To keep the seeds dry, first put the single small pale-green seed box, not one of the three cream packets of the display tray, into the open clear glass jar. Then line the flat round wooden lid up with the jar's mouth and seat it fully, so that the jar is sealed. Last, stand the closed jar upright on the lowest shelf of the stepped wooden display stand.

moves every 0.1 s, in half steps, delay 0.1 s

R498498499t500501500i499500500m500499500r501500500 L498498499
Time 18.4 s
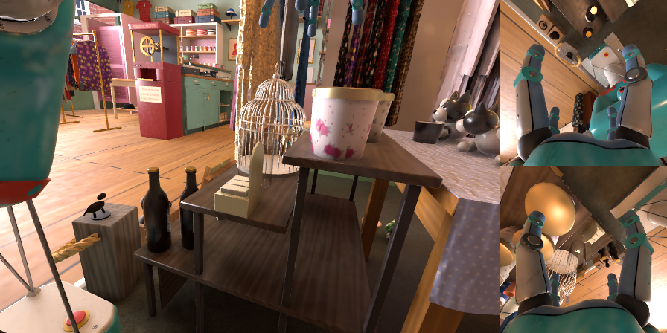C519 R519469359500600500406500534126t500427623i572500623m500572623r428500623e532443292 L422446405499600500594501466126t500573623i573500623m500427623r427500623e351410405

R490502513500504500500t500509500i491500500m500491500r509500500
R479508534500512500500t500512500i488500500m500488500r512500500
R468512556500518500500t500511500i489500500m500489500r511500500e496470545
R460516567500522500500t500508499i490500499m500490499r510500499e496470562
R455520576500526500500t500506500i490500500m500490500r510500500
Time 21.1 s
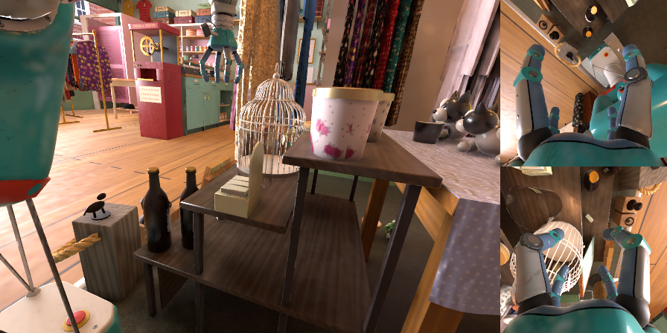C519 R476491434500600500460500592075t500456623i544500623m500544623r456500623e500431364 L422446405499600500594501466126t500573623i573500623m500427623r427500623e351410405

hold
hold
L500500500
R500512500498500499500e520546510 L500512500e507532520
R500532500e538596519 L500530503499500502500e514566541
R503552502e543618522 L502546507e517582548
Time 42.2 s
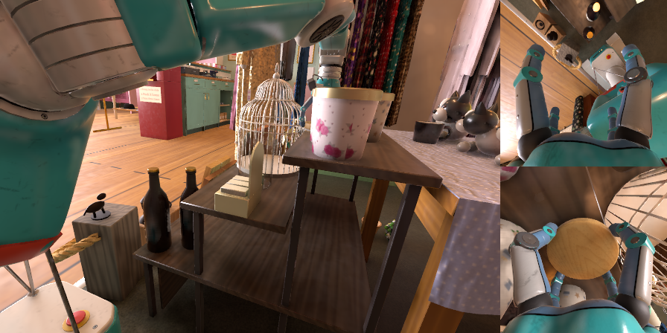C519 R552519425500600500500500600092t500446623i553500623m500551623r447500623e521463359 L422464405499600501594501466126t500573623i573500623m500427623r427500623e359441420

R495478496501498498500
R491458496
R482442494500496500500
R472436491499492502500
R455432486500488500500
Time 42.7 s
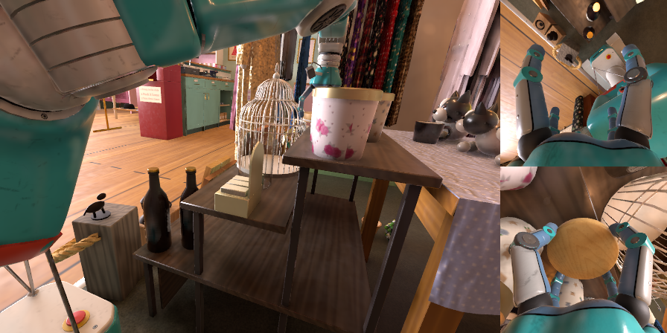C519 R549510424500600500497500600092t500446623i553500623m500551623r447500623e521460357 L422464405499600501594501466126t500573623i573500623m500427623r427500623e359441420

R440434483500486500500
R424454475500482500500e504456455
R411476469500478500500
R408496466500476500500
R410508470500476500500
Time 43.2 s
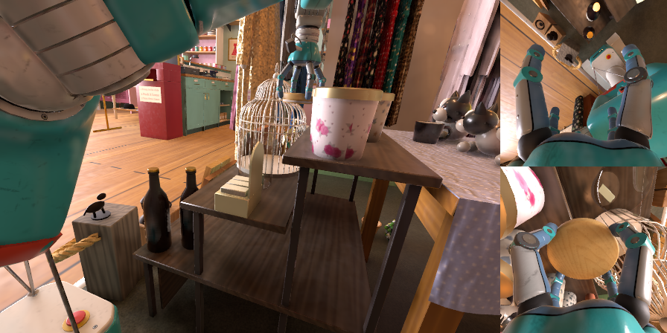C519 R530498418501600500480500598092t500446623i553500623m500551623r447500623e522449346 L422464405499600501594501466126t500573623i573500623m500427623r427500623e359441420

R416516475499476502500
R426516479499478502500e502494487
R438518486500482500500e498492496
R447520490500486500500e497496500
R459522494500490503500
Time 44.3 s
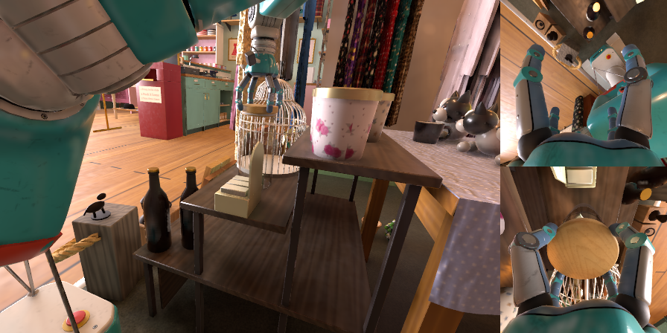C519 R505508412500600500457500590092t500446623i553500623m500551623r447500623e523447341 L422464405499600501594501466126t500573623i573500623m500427623r427500623e359441420

R500532503
R502538501
R500534500
R500526497
R498516499
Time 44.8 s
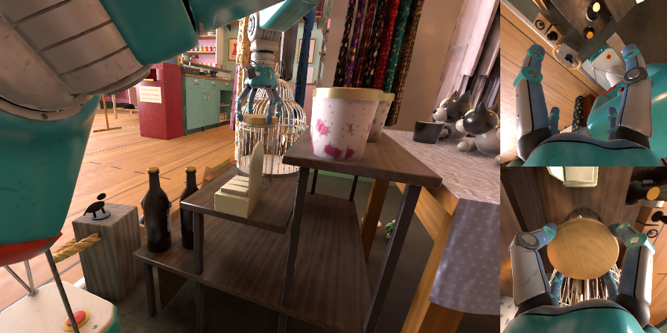C519 R505516412500600500457500590092t500446623i553500623m500551623r447500623e524450343 L422464405499600501594501466126t500573623i573500623m500427623r427500623e359441420

R500512500
R500512500e498498503
R498514499
R498514499
R501522498
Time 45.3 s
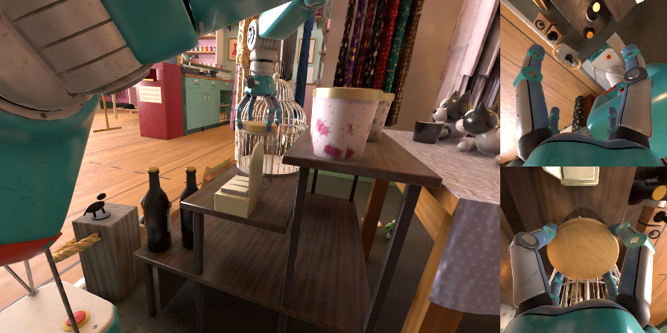C519 R505520413500600500457500590092t500446623i553500623m500551623r447500623e524451344 L422463405499600501594501466126t500573623i573500623m500427623r427500623e359441420

R501526498
R500528500
hold
hold
hold
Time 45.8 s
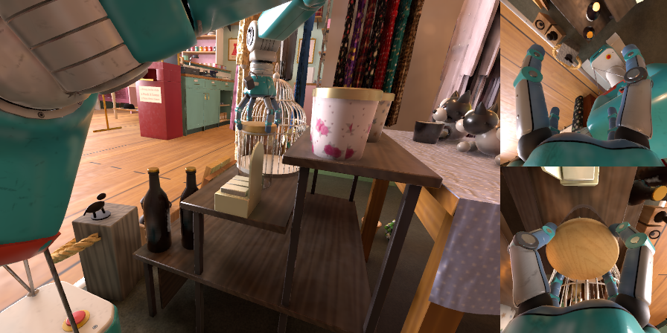C519 R504520412500600500457500590092t500445623i552500623m500551622r447500623e524451344 L421464404499600501594501466126t500573623i573500623m500427623r427500623e359441420

Rt500531496i456500489m500457488r545500489
Rt500511501i484500500m500484500r516500500
Rt500499500i501500500m500501500r499500500
Rt500498500i502500500m500502500r498500500
Rt500498500i503500500m500503500r497500500
Rt500497500i503500500m500504500r496500500
Rt500492500i509500500m500511500r491500500
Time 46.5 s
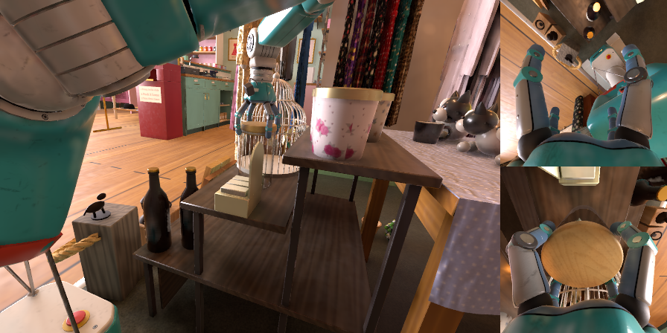C519 R505524413500600500457500590098t500442623i555500623m500553623r445500623e525452344 L422464405499600501594501466126t500573623i573500623m500427623r427500623e359441420

Rt500495500i507500500m500509500r494500500
hold
Rt500501500i501500500m500502500
hold
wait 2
R501504498
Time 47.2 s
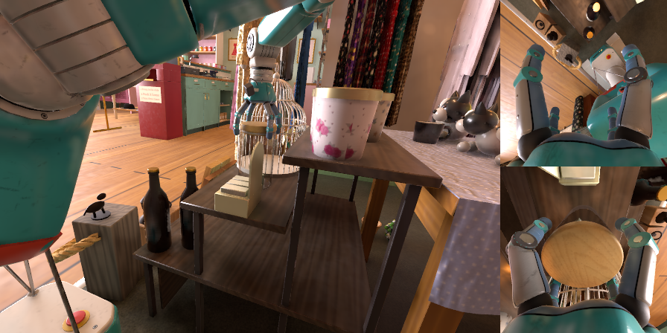C519 R505524412500600500457500590112t500437623i563500623m500563623r438500623e525452344 L422464405499600501594501466126t500573623i573500623m500427623r427500623e359441420

R501512498
R498514499
R498510499
hold
hold
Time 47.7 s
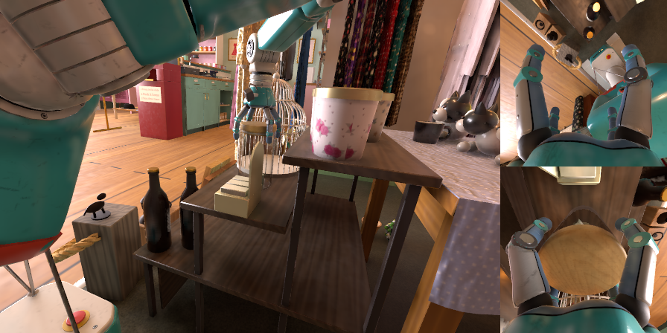C519 R505527412500600500457500590112t500437623i563500623m500563623r438500623e525453345 L422464405499600501594501466126t500573623i573500623m500427623r427500623e359441420

hold
Rt500506500i494500500m500494500r505500500
hold
Ri494500500m500494500r505500500
R498498499i494500500m500494500r505500500
Rt500502500i494500500m500494500r505500500
Ri494500500m500494500r505500500
Rt500503500i499500500m500494500r505500500
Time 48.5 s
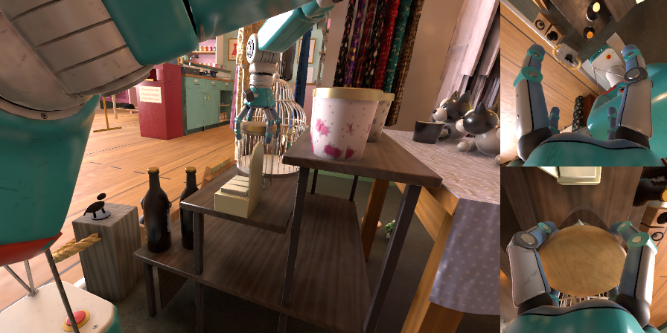C519 R505527412500600500457500590097t500443623i555500623m500554623r445500623e525453345 L422464405499600501594501466126t500573623i573500623m500427623r427500623e359441420

Rt500501501i495500501m500496501
Rt500507501i486500500m500488500r513500500
Rt500513501i477500499m500479499r521500500
Rt500516500i475500498m500476498r524500499
Rm500477498
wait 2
R494482498
R484466498
R464456501
R443456502e479476514
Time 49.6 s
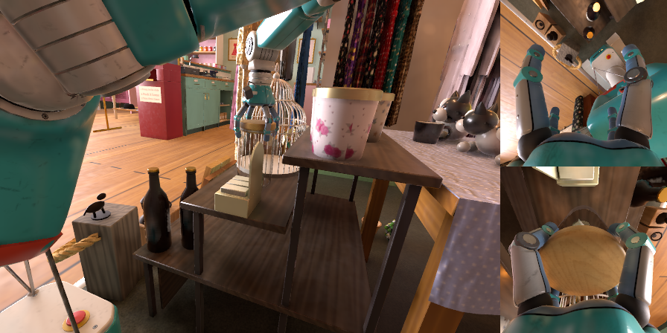C519 R503525412500600500457500590093t500445623i553500623m500551623r447500623e525452345 L422464405499600501594501466126t500573623i573500623m500427623r427500623e359441420

R425464514e466472532
R414474528e457476548
R412482544e449486562
R416488555e444496568
R422496564e439504572
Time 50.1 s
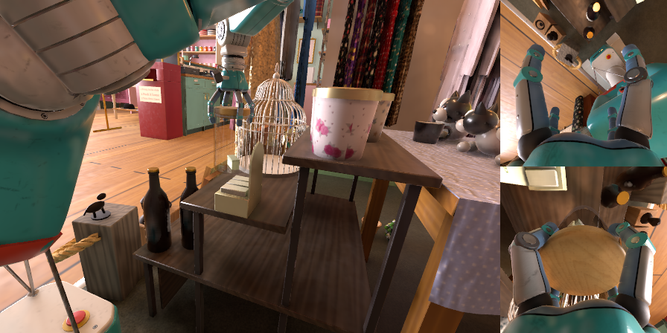C519 R483517418500600500457500590093t500445623i553500623m500551623r447500623e515446354 L422464405499600501594501466126t500573623i573500623m500427623r427500623e359441420

R427506568e435510571
R432526564
R438544556
R449564542
R460578530e463544542
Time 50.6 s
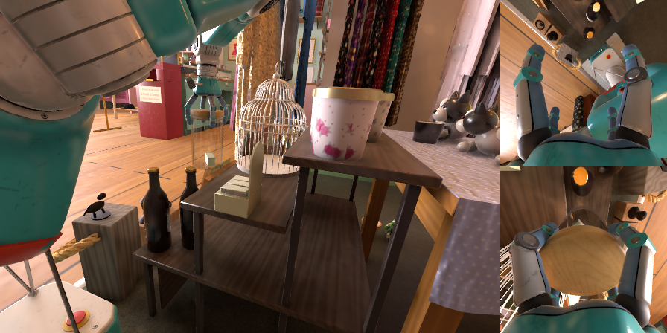C519 R464524435500600499457501590093t500445623i553500623m500551623r447500623e498452374 L422464405499600501594501466126t500573623i573500623m500427623r427500623e359441420

R473588520e474548535
R482592514e479554532
R492594511e485558526
R497594510e486558522
R501590508
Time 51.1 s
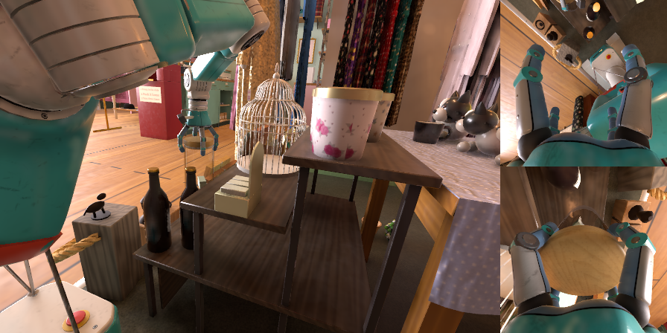C519 R456549441499600499457500590093t500445623i553500623m500551623r447500623e491466384 L422464405499600501594501466126t500573623i573500623m500427623r427500623e359441420

R501584506501500498500
R503574502
R502564501
R500550500e490538507
R498538499e488526506
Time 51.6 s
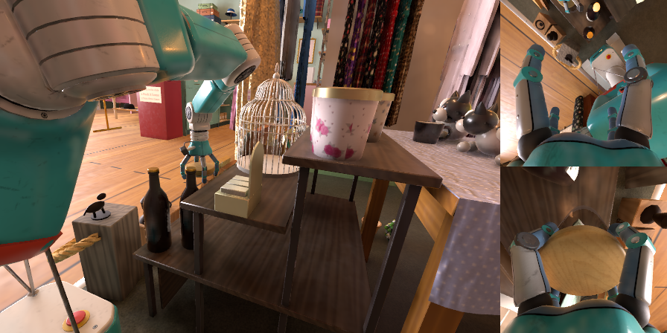C519 R457573443500600500457500590093t500445623i553500623m500551623r447500623e488482388 L422464405499600501594501466126t500573623i573500623m500427623r427500623e359441420

R501524498
R500514500
R500508500
R498504499i476499498m501477498r523499498
R500502497i476499498m501477498r523499498
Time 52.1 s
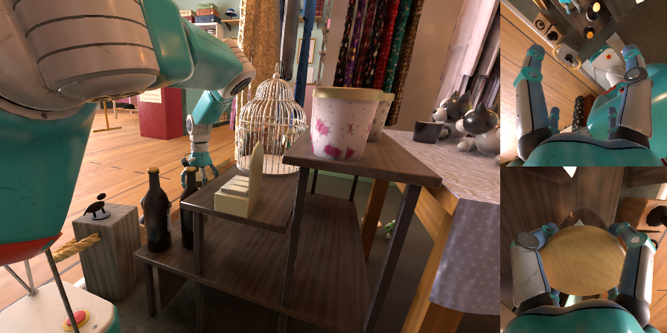C519 R457581443500600500457500590093t500445623i553500623m500551623r447500623e486487389 L422464405499600501594501466126t500573623i573500623m500427623r427500623e359441420

Ri476499498m501478498r523499498
Ri476499498m501478498r523499498
Ri476499498m501478498r523499498
R498504499t500511500i482499499m501483499r518499499
Rt500504500i494500500m500494500r506500500
Rt500499500i501500500m500501500r499500500
Rt500498500i502500500m500502500r498500500
Rt500497500i503500500m500503500r497500500
Rt500496500i504500500m500504500r496500500
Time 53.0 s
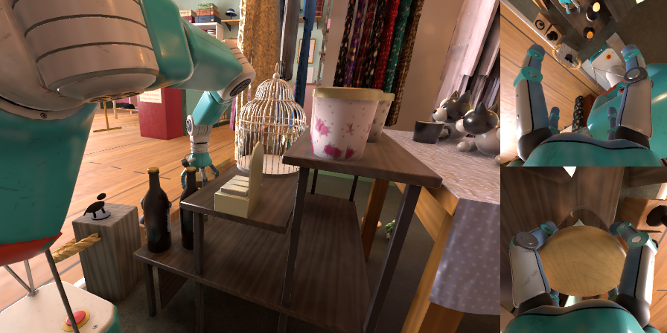C519 R457581443500600500457500590097t500443623i555500623m500553623r445500623e486488389 L422464405499600501594501466126t500573623i573500623m500427623r427500623e359441420

Rt500490500i511500500m500513500r489500500
Rt500493500m500511500r491500500
Ri507500500
hold
hold
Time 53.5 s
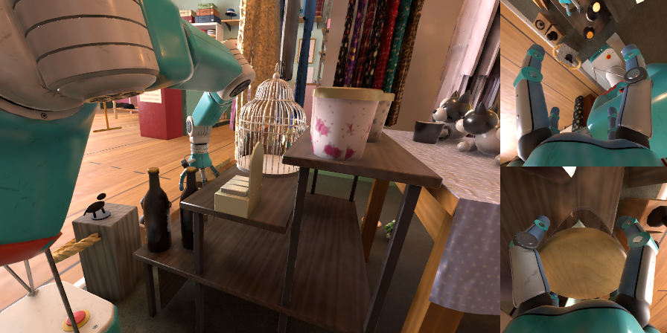C519 R457582443500600500457500590118t500434623i566500623m500565623r435500623e486488389 L422464405499600501594501466126t500573623i573500623m500427623r427500623e359441420

Rm500501500
R500492497
R500472497
R500448500
R500428500
R498414499e510440490
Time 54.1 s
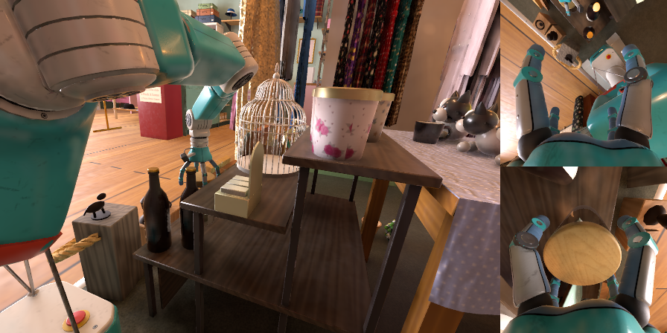C519 R457574443500600500457500590119t500434623i566500623m500566623r435500623e487484388 L422464405499600501594501466126t500573623i573500623m500427623r427500623e359441420

R498406499e508438489
R498406499e511446486
R501414498e510450483
R501426498e503460490
R498456499
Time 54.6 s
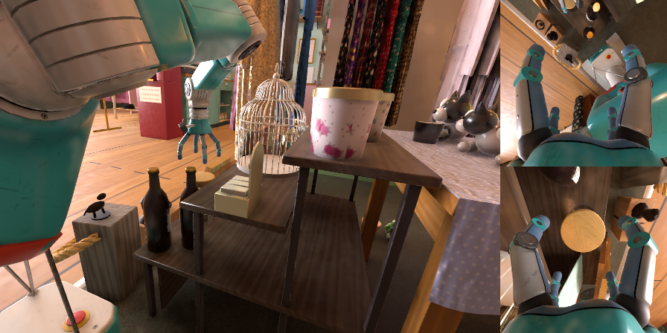C519 R457551443500600500457500590119t500434623i566500623m500566623r435500623e490469385 L422464405499600501594501466126t500573623i573500623m500427623r427500623e359441420

hold
hold
hold
hold
hold
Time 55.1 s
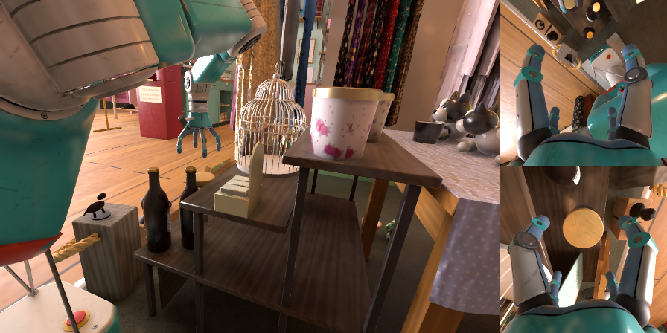C519 R457548443500600500457500590119t500434623i566500623m500566623r435500623e490466384 L422464405499600501594501466126t500573623i573500623m500427623r427500623e359441420

hold
hold
hold
hold
hold
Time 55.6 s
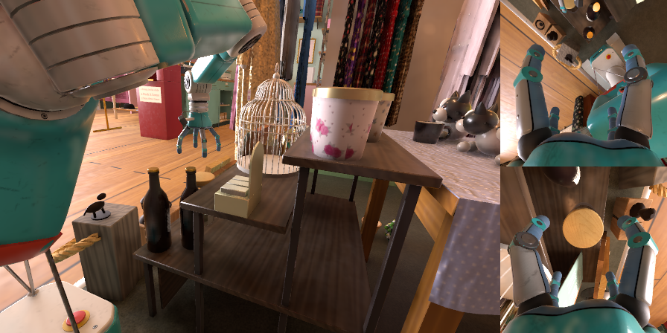C519 R457548443500600500457500590119t500434623i566500623m500566623r435500623e490466384 L422464405499600501594501466126t500573623i573500623m500427623r427500623e359441420

done
